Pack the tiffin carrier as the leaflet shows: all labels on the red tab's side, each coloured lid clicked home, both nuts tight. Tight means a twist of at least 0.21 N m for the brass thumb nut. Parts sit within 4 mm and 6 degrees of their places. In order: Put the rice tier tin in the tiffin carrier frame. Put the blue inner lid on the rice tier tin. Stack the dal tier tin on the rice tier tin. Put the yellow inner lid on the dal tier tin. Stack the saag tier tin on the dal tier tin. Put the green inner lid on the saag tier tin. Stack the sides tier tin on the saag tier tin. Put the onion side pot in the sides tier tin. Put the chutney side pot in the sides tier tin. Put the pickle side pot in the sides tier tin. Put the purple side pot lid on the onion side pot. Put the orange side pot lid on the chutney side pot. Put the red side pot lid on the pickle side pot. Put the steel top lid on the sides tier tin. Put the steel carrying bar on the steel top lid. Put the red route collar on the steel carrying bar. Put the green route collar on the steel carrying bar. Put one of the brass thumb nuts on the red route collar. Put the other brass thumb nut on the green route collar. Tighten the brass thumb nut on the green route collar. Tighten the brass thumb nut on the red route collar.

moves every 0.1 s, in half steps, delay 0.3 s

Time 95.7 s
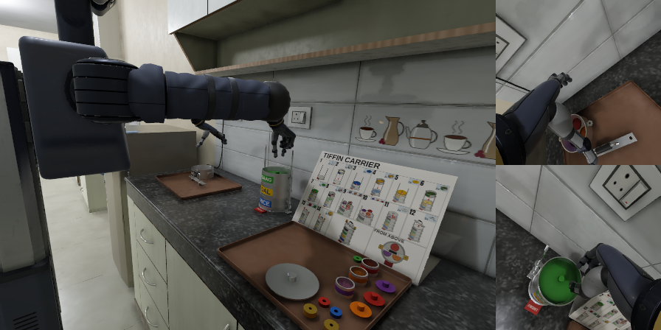C514 R535546500497600504574499568018t515524624i515569626m506544569r490540562l478540556e513499401 L454559580503600502420504441096t515536606i521371607m504369608r488370605l469376585e358516535

R534456401508520506500r500500502 L458572566e513516496
R535468397508520506500r500500502l501500501 L460570563
R535478395508520506500m500500501 L464564556
R536486392508520506500 L475546542
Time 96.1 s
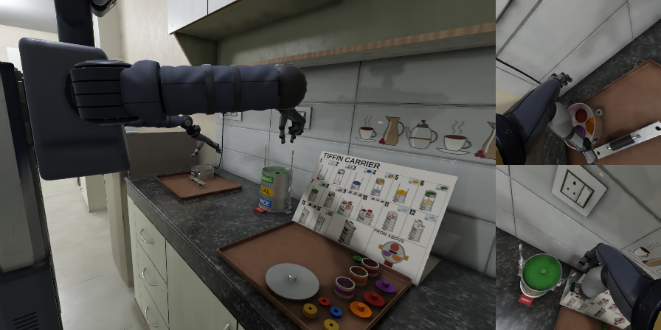C514 R540531484495599511582498557017t515525624i515569626m506543573r490540564l478539559e518492386 L444575595503600502420504441096t515536606i521371607m504369608r488370605l469376585e358520534

R536492390508520506500 L484528525
R537496390510520506500e490504399 L493514512
R536500390510520506500
R536504390509520504500 L498500501
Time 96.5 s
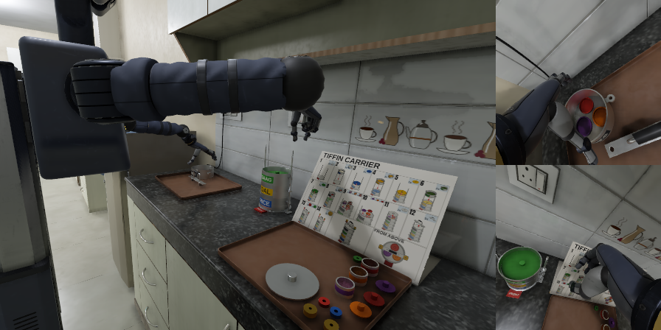C514 R548526462494598518590497544017t515525624i515569626m506543574r490540566l479539560e521492364 L438587605504600502420504441096t515536606i521371607m504369608r488370605l469376585e363525533

R534508393507522504500
R534510399508522506500
R531510410510522506500
R521510436507518504500
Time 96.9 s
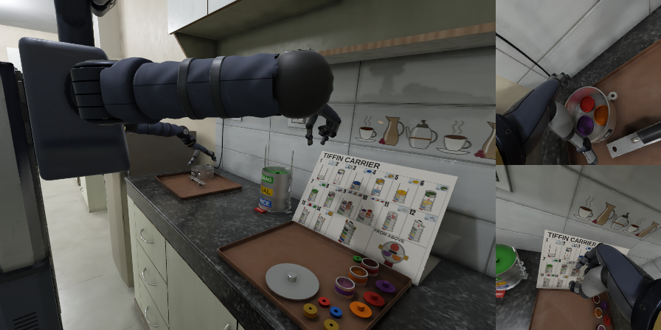C514 R555527438494596526595497530017t515525624i515569626m506543574r490540566l479539560e517494342 L437588606504600503420505441096t515536606i521371607m504369608r488370605l469376585e365526533

R511506464505512503500
R504502486502506501500
hold
hold
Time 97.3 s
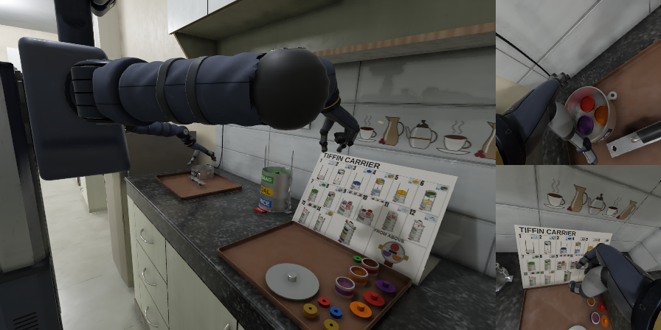C514 R561529422495594533599499515017t515525624i515569626m506543574r490540566l479539560e511497327 L437588606504600503420505441096t515536606i521371607m504369608r488370605l469376585e365526533

hold
L500508500
L500520500
L500532500
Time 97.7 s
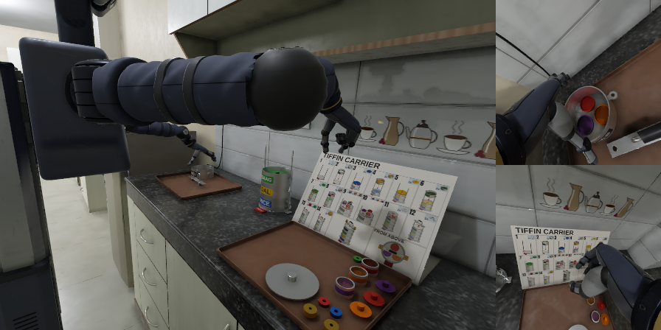C514 R561529421496594534599500514017t515525624i515569626m506543574r490540566l479539560e510497326 L437589606504600503420505441096t515536606i521371607m504369608r488370605l469376585e365526533

L500534500
L500528500
L500520500
L500510500
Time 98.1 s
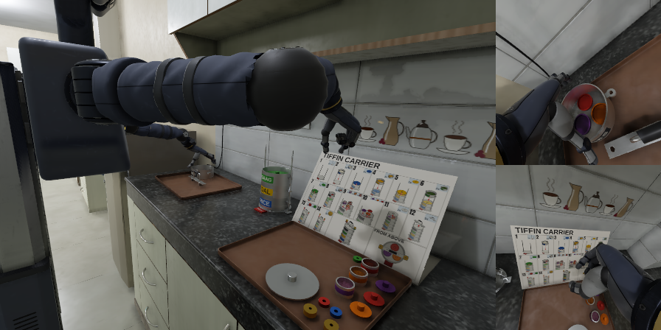C514 R561529421496594534599500514017t515525624i515569626m506543574r490540566l479539560e511497326 L437593606503600503420504441096t515536606i521371607m504369608r488370605l469376585e366528532

hold
L500500500
hold
hold
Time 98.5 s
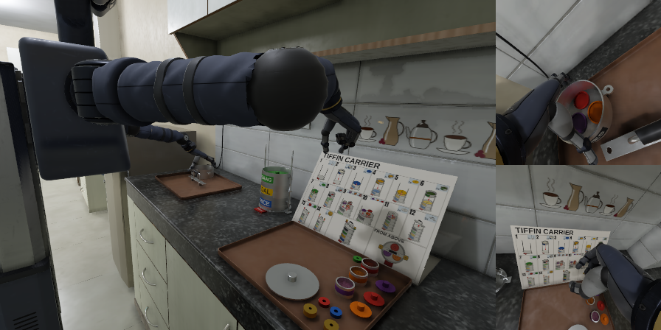C514 R561529421496594534599500514017t515525624i515569626m506543574r490540566l479539560e511497326 L437597606504600503420505441096t515536606i521371607m504369608r488370605l469376585e368530531

L500502500i500508507m500509507r500508507l502508508
L501502498i500512510m500512510r500512510l502511511
Li500511509m500512509r500512510l502512511
L500500500i500509506m500512508r500513508l500510507
Lt500499501i500501500m500502501r500504503l500499499
Lt500494505i500503501m500500499
Lm500499498
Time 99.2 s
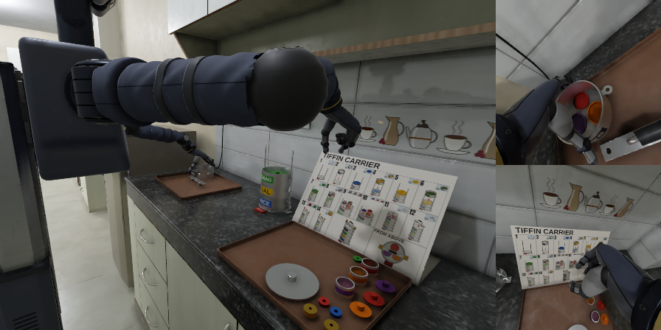C514 R561529421496594534599500514017t515525624i515569626m506543574r490540566l479539560e511497326 L437597606504600503420505441096t515537606i521379615m504380617r488380614l472389597e368530531

Lt500492506i499505502m500502500r500501501l499497498
Lm500503501r500502501l499499499
Lt499496502
Lt499498501i500503502r500503501
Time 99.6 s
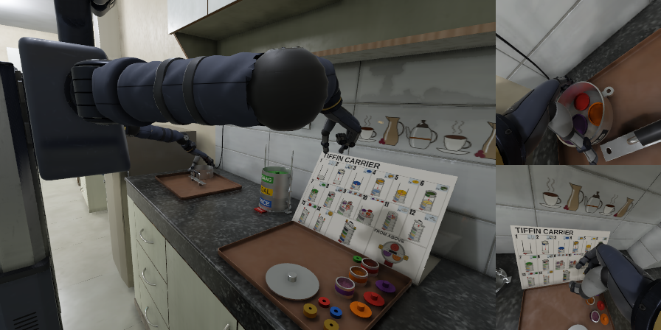C514 R561529421496594534599500514017t515525624i515569626m506543574r490540566l479539560e511497326 L437597606503600503420504441096t516534609i522381616m504382618r488384617l473391599e368530531

hold
hold
L498504499
L495502497
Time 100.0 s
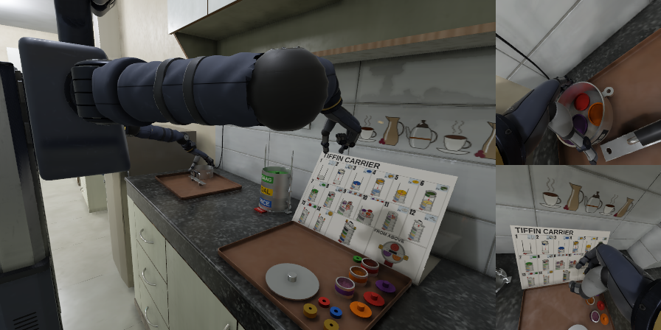C514 R561529421496594534599500514017t515525624i515569626m506543574r490540566l479539560e511497326 L437597606503600503420504441096t516533609i521382616m504383618r487386618l472390598e368530531

hold
hold
hold
L498502499
L496502499
